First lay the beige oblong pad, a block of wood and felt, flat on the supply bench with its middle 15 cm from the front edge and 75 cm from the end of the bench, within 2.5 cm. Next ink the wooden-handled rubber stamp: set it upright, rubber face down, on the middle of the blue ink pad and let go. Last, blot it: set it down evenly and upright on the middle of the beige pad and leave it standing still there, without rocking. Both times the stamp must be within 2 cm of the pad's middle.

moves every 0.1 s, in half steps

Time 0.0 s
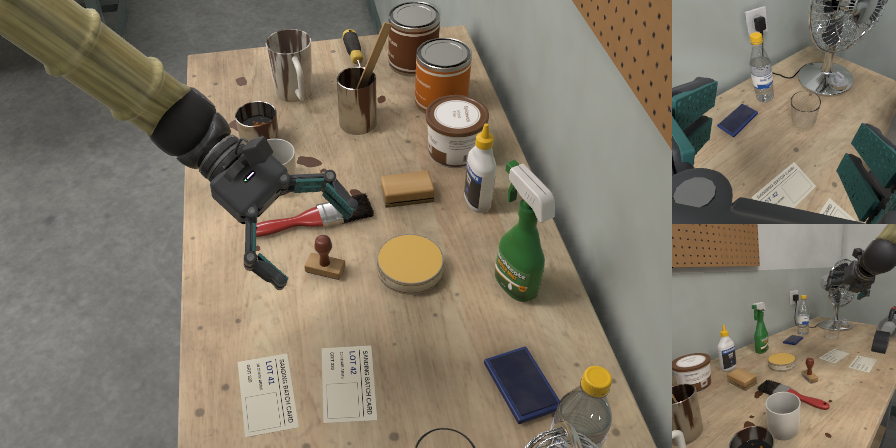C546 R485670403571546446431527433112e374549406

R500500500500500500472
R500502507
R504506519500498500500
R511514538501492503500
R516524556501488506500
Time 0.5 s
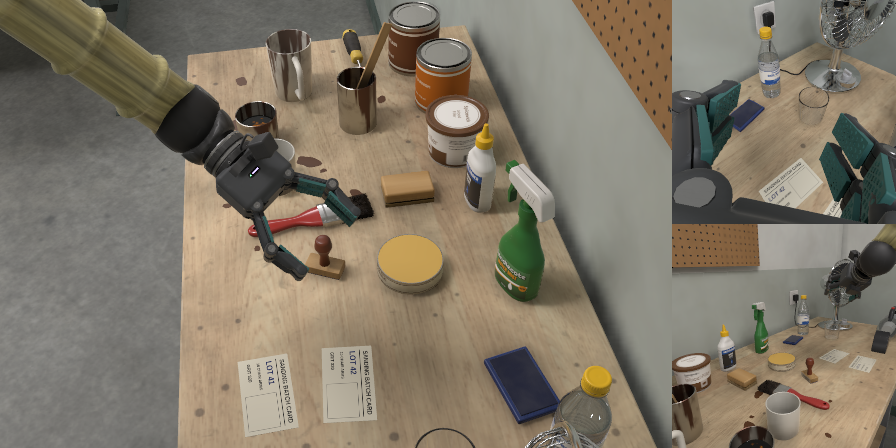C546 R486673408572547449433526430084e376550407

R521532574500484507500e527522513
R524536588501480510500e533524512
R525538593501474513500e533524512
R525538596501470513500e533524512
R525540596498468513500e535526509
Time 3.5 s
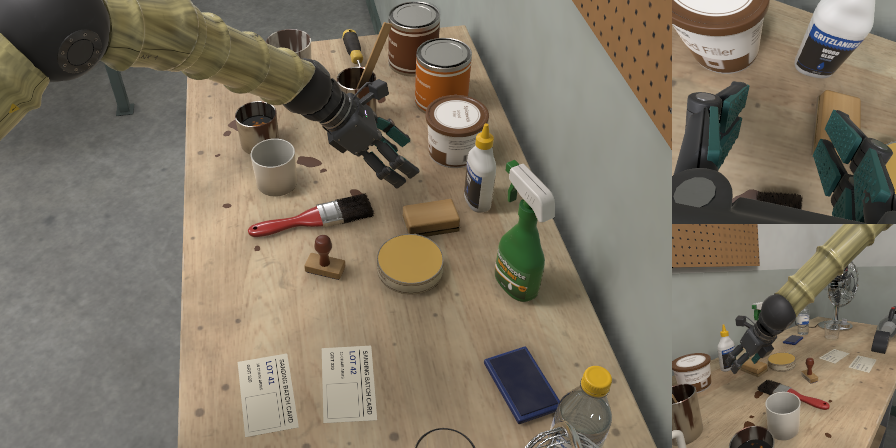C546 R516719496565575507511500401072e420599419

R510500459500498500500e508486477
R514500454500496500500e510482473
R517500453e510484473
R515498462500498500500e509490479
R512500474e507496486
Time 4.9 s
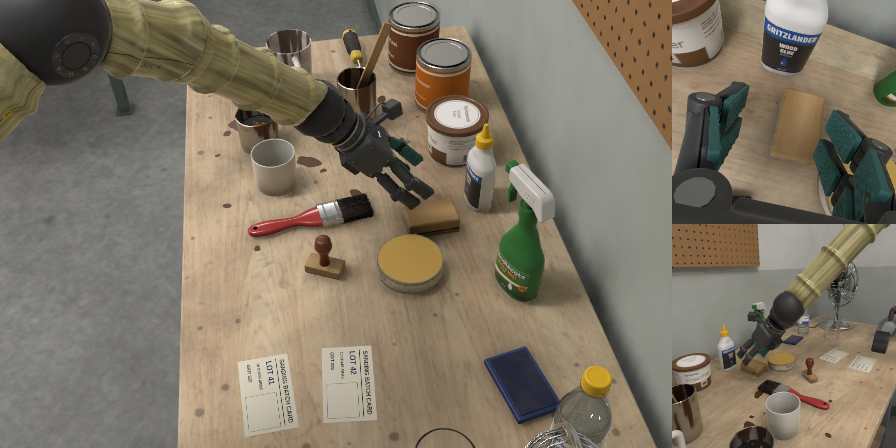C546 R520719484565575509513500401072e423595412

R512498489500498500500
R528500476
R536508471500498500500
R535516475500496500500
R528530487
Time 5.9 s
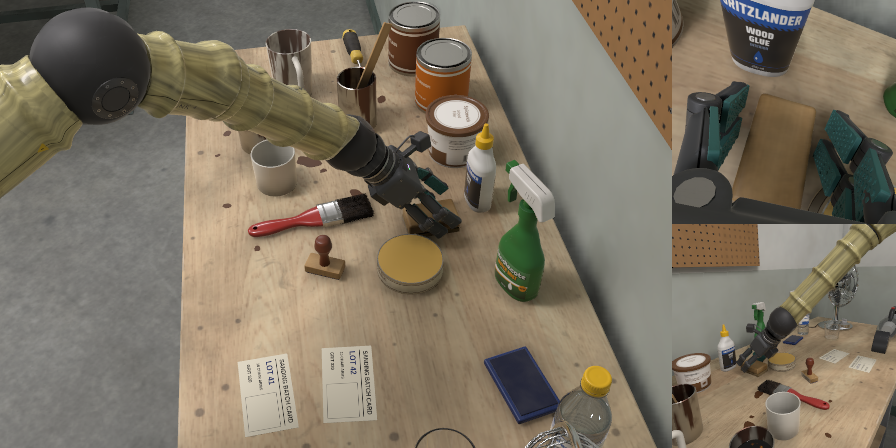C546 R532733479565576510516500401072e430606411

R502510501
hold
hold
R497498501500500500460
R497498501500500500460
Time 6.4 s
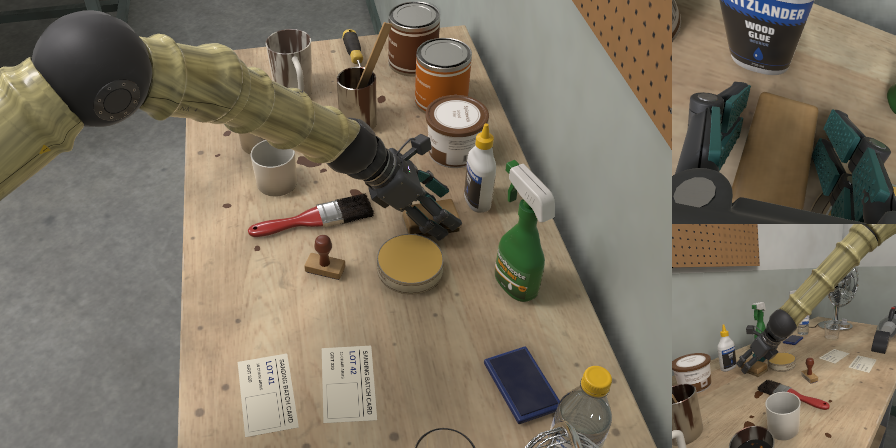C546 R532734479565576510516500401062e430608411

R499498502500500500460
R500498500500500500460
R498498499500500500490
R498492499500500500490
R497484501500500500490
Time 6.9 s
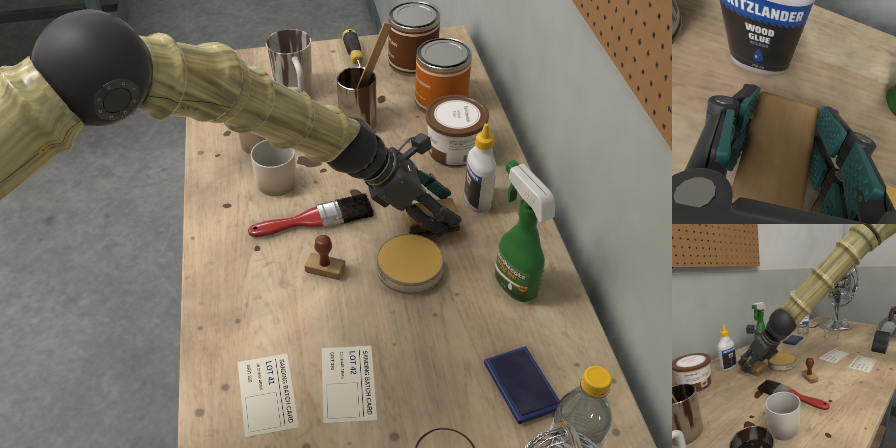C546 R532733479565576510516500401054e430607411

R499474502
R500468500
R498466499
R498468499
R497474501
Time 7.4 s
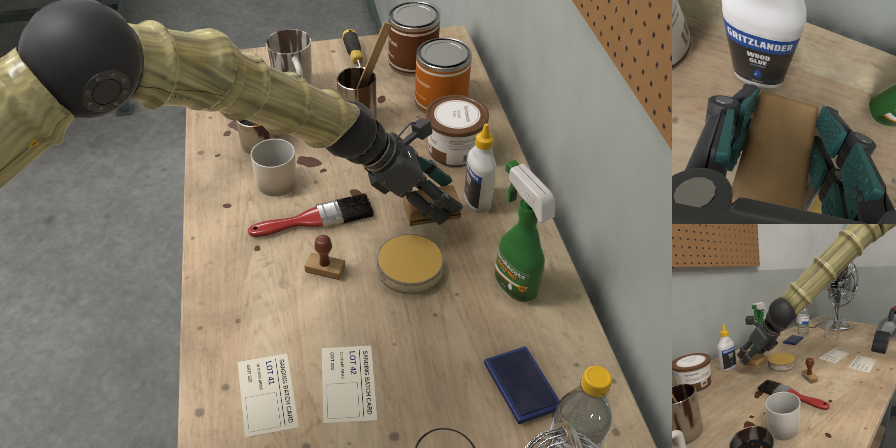C546 R532725479565576510516500401054e430602408

R497484501
R500492500
hold
hold
hold
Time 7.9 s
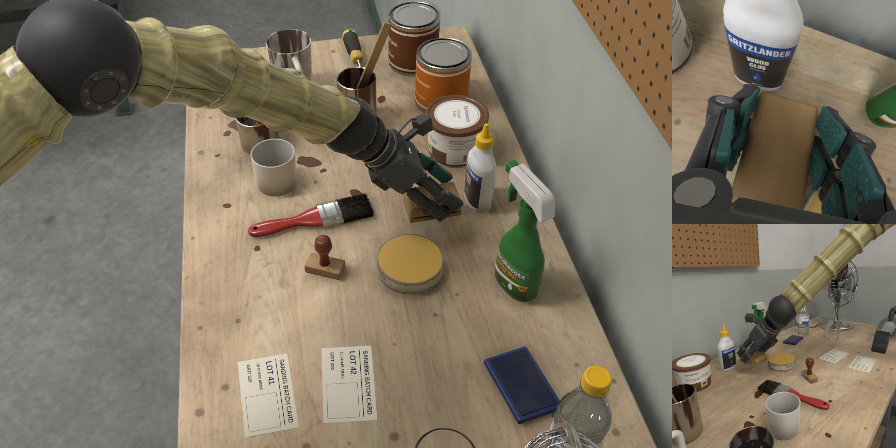C546 R532724479565576510516500401054e430601408

R487490494
R474482485e488468492
R457470474498498499500e477448487
R442464464500496500500e467432485
R428458457500494500500e454418482
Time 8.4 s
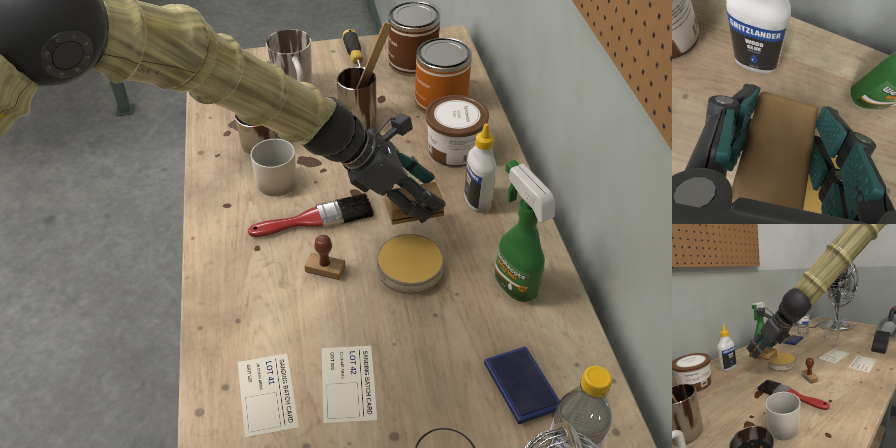C546 R521717472565575512518501402054e424590406

R418454450499494502500e449414476
R411458446497494501500e452418468
R409464445497494501500e460424455
R409474445499492502500e474436442
R405480444499492502500e484444430
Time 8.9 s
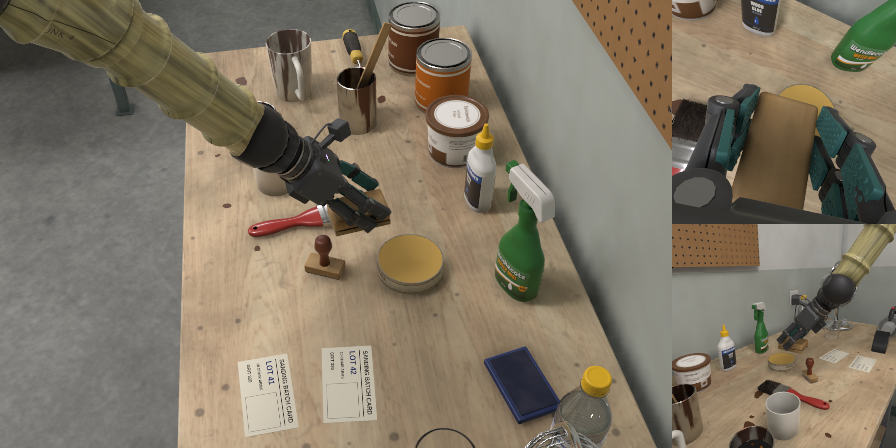C546 R497708458564575516525500403054e413569395

R404488446500492500500e492456425
R404496449500492500500e498466427
R402508449499492502500e506478430
R406518450499494502500e514490439
R422544458499494502500e531516456
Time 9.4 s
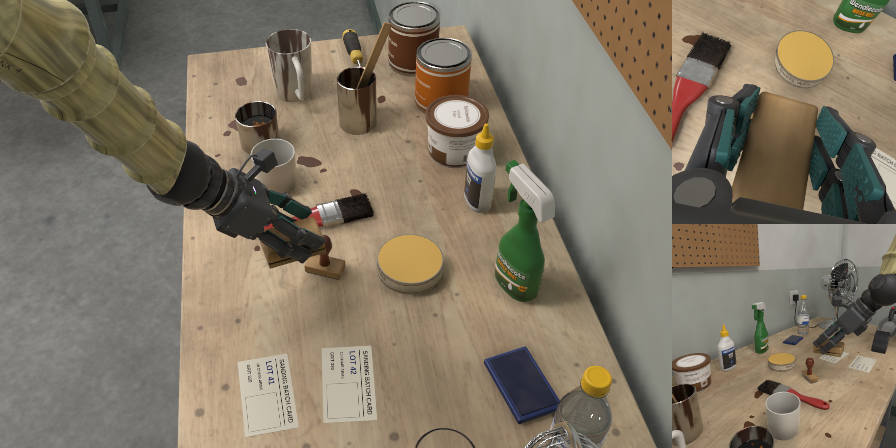C546 R472709444563575521532500405054e414561375

R438566471e550542475
R459586482500498500500e560562496
R478590490e561572509
R489576495502498501500e550564511
R494556498e536548512
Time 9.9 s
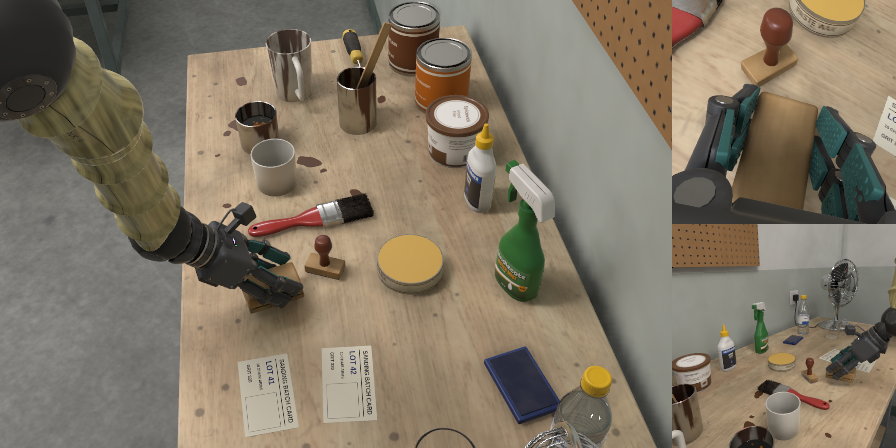C546 R464730440562575522534500406054e428577375

R498534499e523532508
R497522501e514520504
Re506510502
R498508499
hold
hold
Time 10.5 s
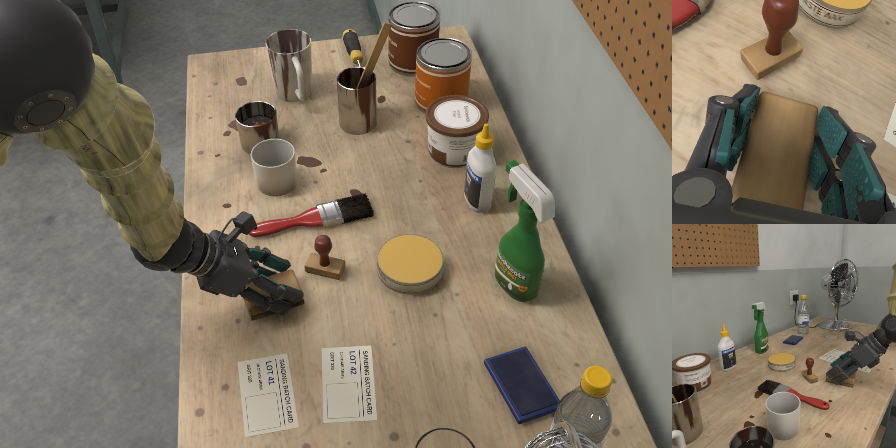C546 R464733440562575522534500406054e431581376

R500508500499500502529
hold
hold
hold
hold
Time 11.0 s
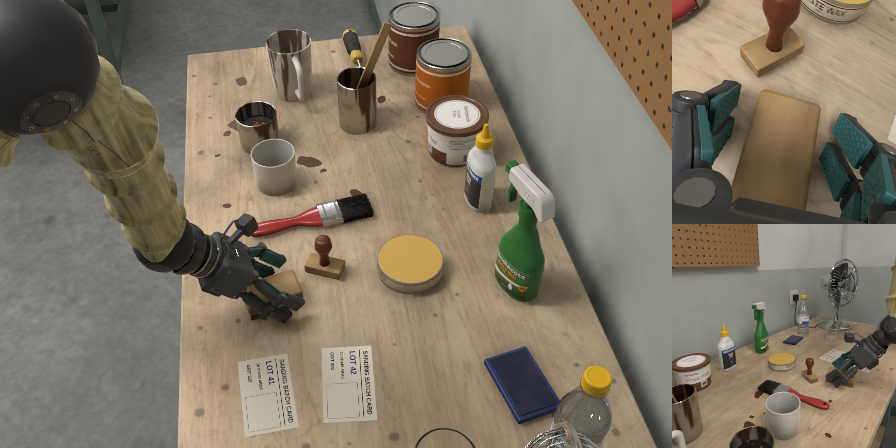C546 R464735440561576522534500406083e431581376

hold
R497492501
R496480499
R494460498501502498500
R493438500501504498500
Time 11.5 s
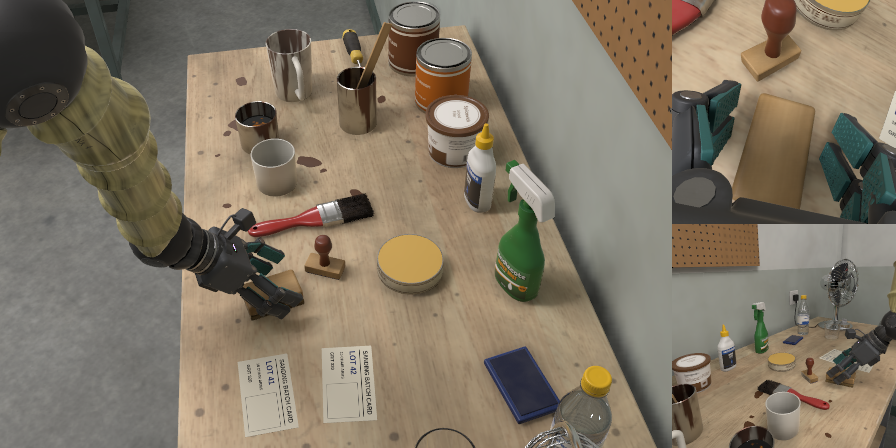C546 R463730440562575522533500406083e429578375

R502426511500506500486
R519422529500508500500
R533434544499508497500e449456531
R541454551499508497500e462478539
R539478543500506500500
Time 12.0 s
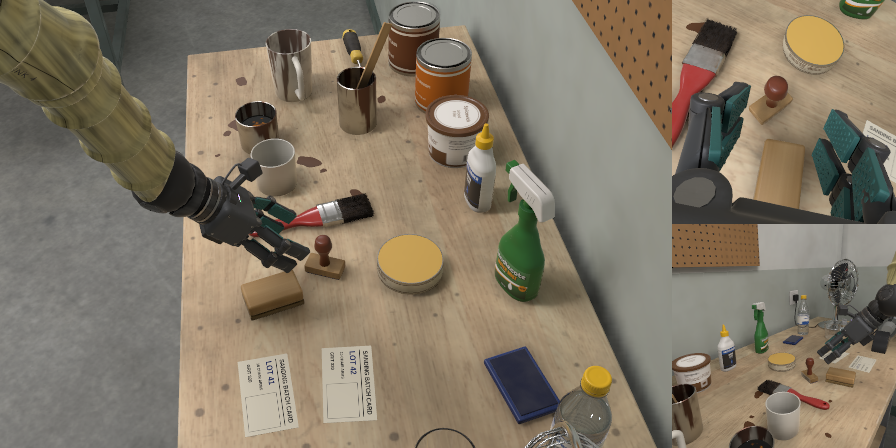C546 R469713448564575518527500404069e416565380

R529496529
R516504513
hold
hold
hold
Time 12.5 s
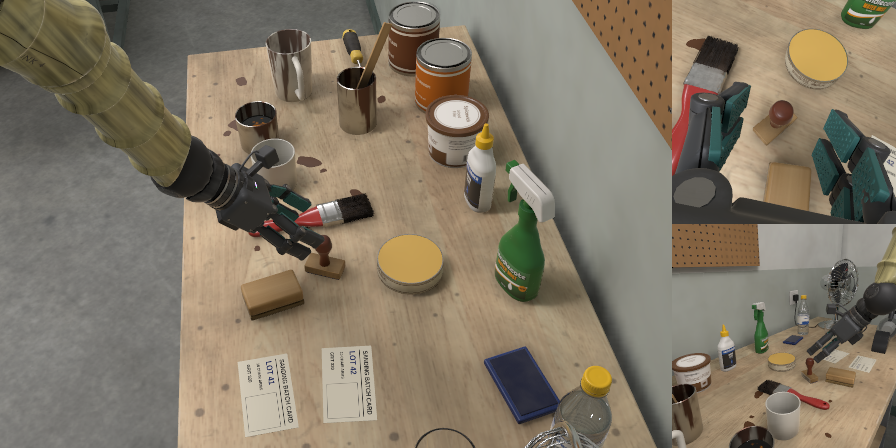C546 R474712452564575517526500403069e415566383

hold
R503508502
R509518504
R518532505
R524542507
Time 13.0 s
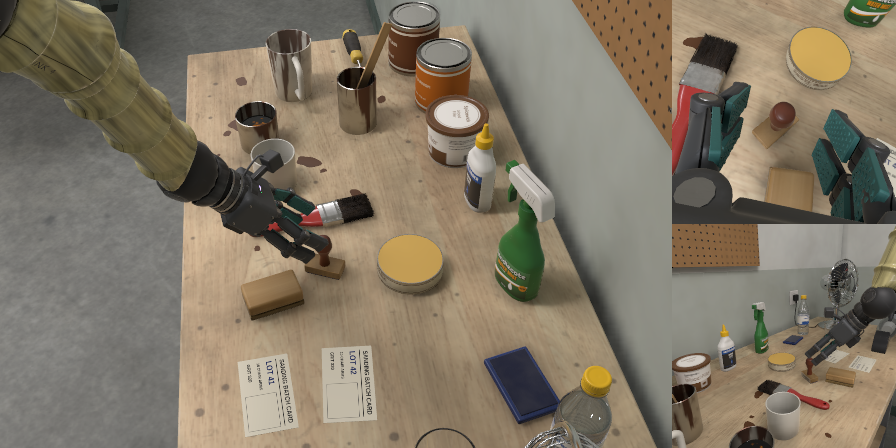C546 R476716453564575517526500403069e418569385

R526544508
R522542507
R516532506
R509520504
R503508502
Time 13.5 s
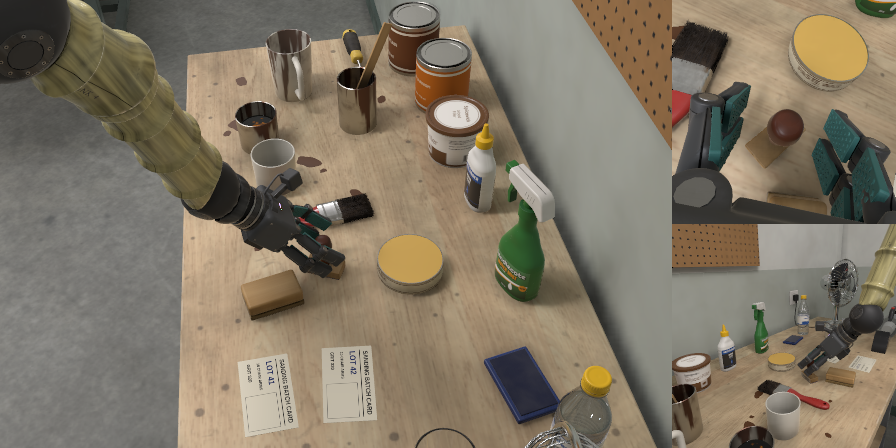C546 R481726454564575517526500403069e424578389

hold
hold
R500500500500500500460
R500500500500500500460
R500500500500500500460
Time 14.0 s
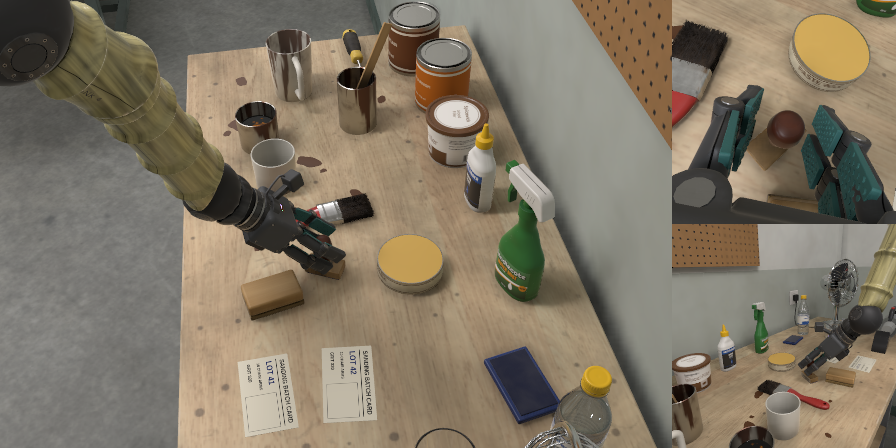C546 R482727454564575517526500403036e424578389

R497498501500500500460
R497498501500500500471
hold
R500498500
R500494500
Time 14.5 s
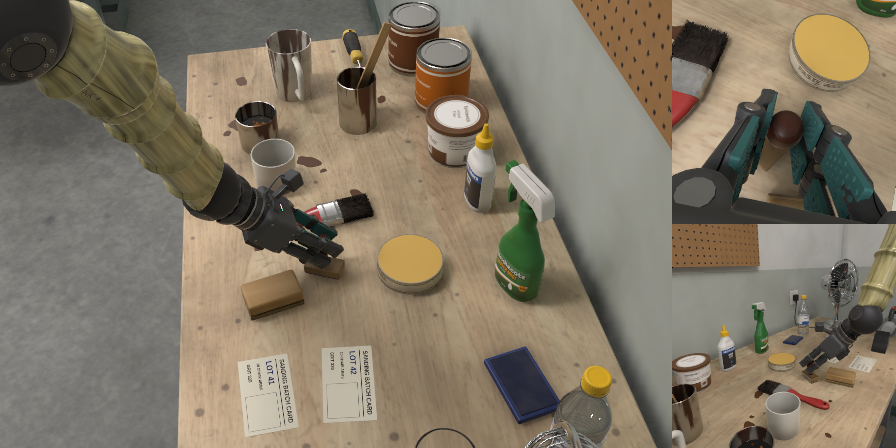C546 R482726454564575517526500403025e424578389

R500486500
R500476500e490484493
R497468501e487478491
R497466501e483476493
R500468500e482478495
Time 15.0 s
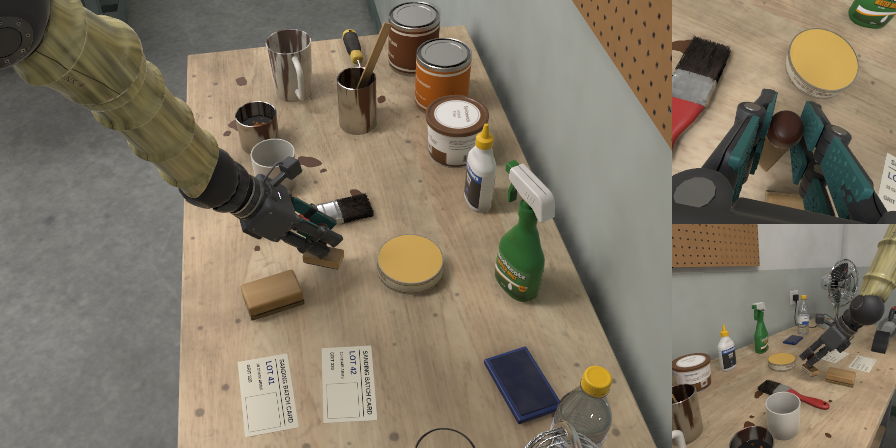C546 R482719454564575518526500403025e421573387

R500476500e485484497
R500484500e490490501
R500492500e494494501
Re500498500
hold
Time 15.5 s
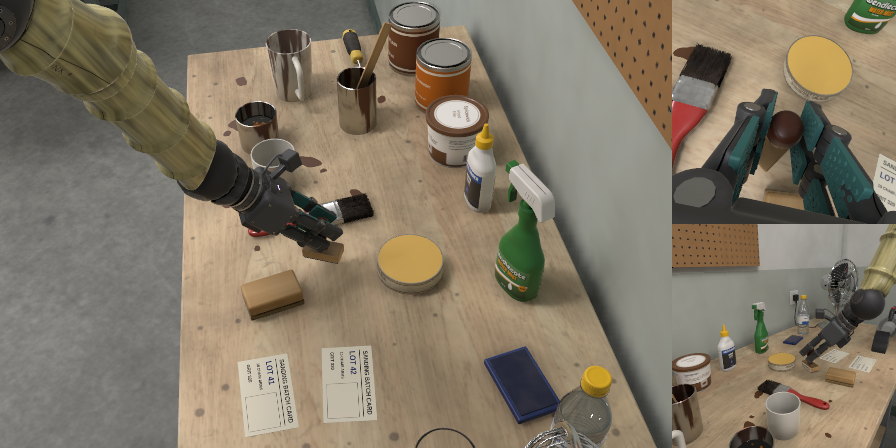C546 R482717454564575517526500403025e419571386

hold
R510494492498502499500
R522488481498504499500
R539482466500506500500
R557480454500510500500e508496467
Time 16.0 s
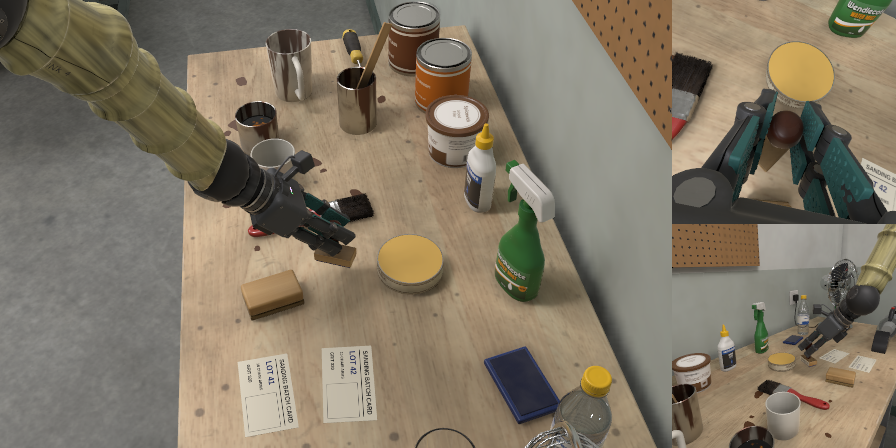C546 R488714449565575515522500403025e418569384

R573484440500514500500e512500467
R582488434501518498500e510502478
R583490433501520498500e510506485
R584494431500520500500e513510492
R585496429500522500500e515514496
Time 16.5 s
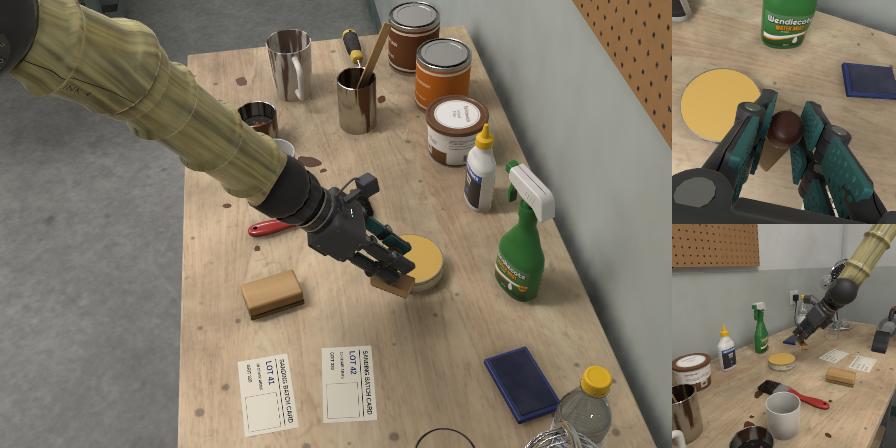C546 R511712431566575504506500400025e422571378

R584498431498522499500e519520496
R585500429498522499500e522524493
R584498431500522500500e524526489
R584498431501520498500e528528483
R584498431499518497500e533532476
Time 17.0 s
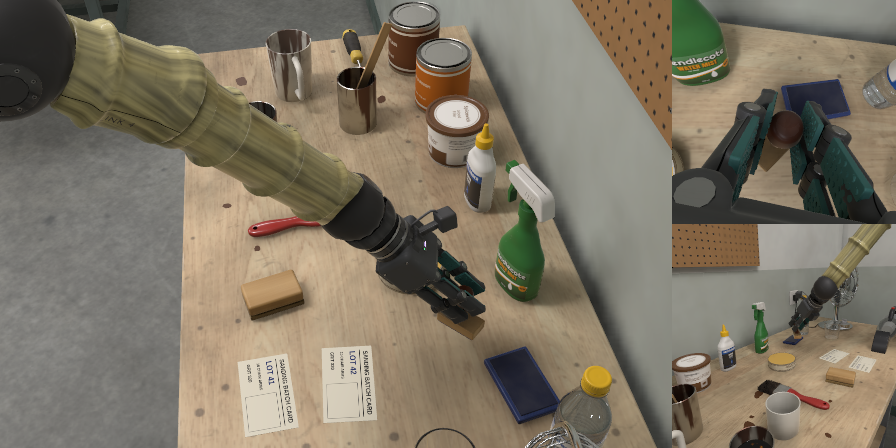C546 R535712411566575491485500401025e428577375

R584504431498516499500e536538471
R581512436500514500500e537544469
R570524445e535546475
R552536458e532544485
R529538474e524538499
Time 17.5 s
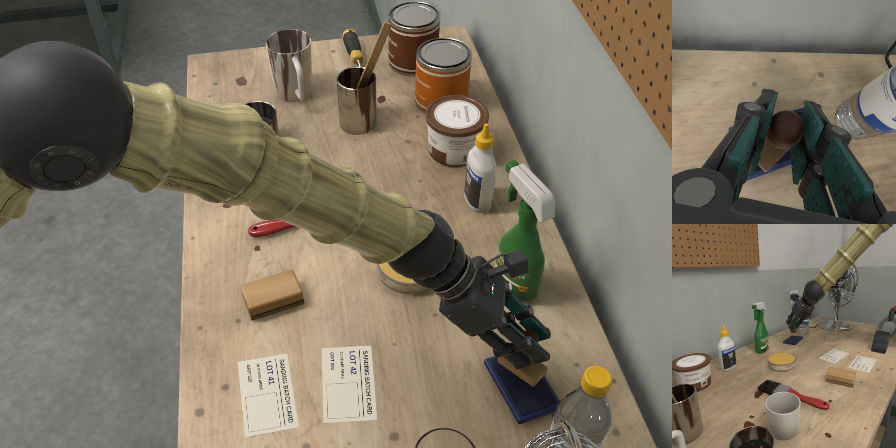C546 R553718396565575485478500403025e438589367

R511536491e515528510
R501526498e508520513
R497518501e506514509
R497508501
hold
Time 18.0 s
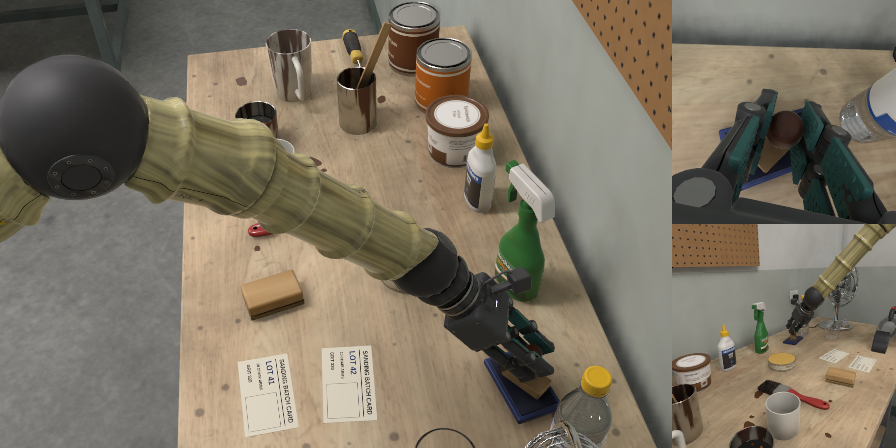C546 R554723396565574486478501403025e440593369

hold
R497508501499500502540
R497508501499500502540
R496506502499500502540
R499500502500500500531
hold
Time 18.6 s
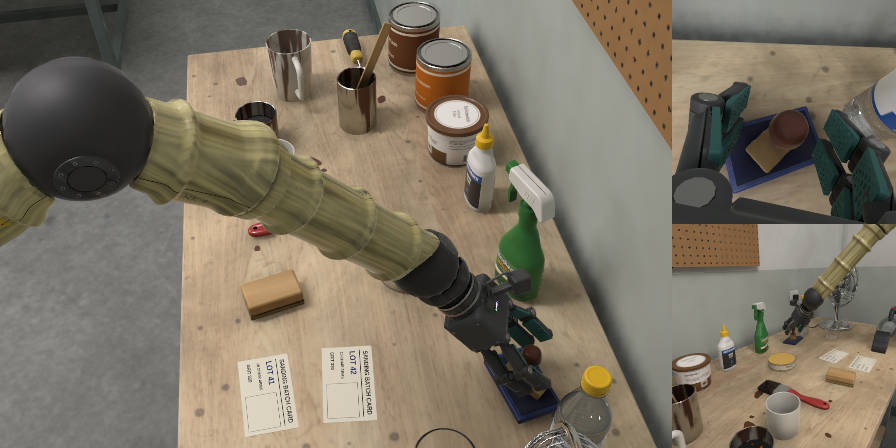C546 R554725396565575485478500403070e440594370

R497496501
hold
R497494501
R496488499
R493480500
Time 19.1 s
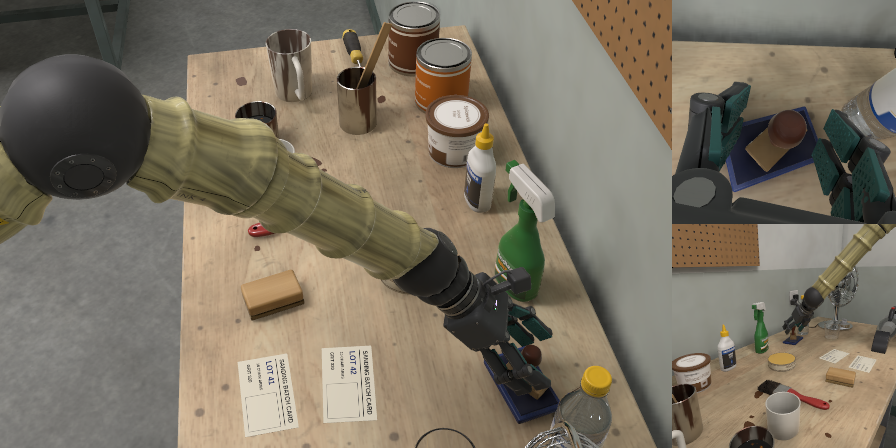C546 R554723396565575485478500403070e440593369

R492474502
R488470504
R483470503501500503500
R482474502
R484478502e493482481
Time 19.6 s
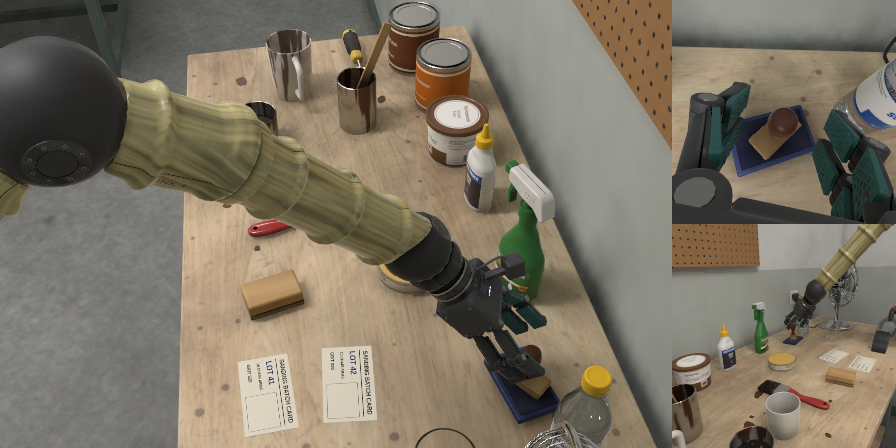C546 R551716396564575486478500402070e437587367

R487486501499500502500e496488485
R492490502
R496494499
hold
hold
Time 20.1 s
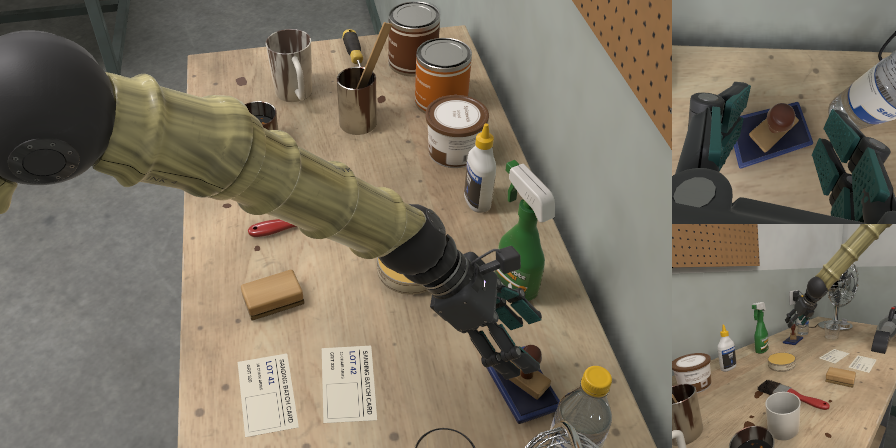C546 R549714396564576485478500402070e436585365

hold
R496496502
R496494502
R502502501
R508516498
R513528499
